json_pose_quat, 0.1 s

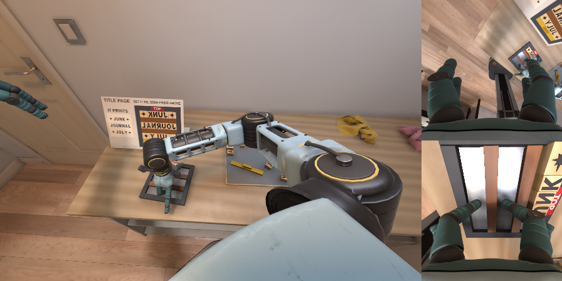R 408 -66 25, 0 0 -100, 71 -71 0, 32, tips 19 -24 131, 19 24 132, -19 94 114, -19 -94 114. L 564 170 381, 0 0 -100, 0 -100 0, 112, tips 19 66 131, 19 -66 131, -19 -66 131, -19 66 131. Base. Head -36 50. Camera 117 -45 601, 52 -38 -77, -59 -81 0
{"right": {"position": [0.408, -0.066, 0.025], "rotation": [0.001, -0.924, -0.381, 0.001], "gripper": 0.032, "thumb": [0.019, -0.024, 0.131], "index": [0.019, 0.024, 0.132], "middle": [-0.019, 0.094, 0.114], "ring": [-0.019, -0.094, 0.114]}, "left": {"position": [0.564, 0.170, 0.381], "rotation": [0.000, -1.000, 0.000, 0.001], "gripper": 0.112, "thumb": [0.019, 0.066, 0.131], "index": [0.019, -0.066, 0.131], "middle": [-0.019, -0.066, 0.131], "ring": [-0.019, 0.066, 0.131]}, "base": [0.000, 0.000, 0.000], "head": [-0.629, 0.873]}

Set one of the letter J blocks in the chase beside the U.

{"right": {"position": [0.405, -0.074, 0.049], "rotation": [0.001, -0.925, -0.379, 0.001], "thumb": [0.019, -0.025, 0.132], "middle": [-0.019, 0.094, 0.113], "ring": [-0.019, -0.094, 0.113]}, "left": {"rotation": [0.000, -1.000, 0.000, 0.000]}, "base": [0.000, 0.000, 0.001]}
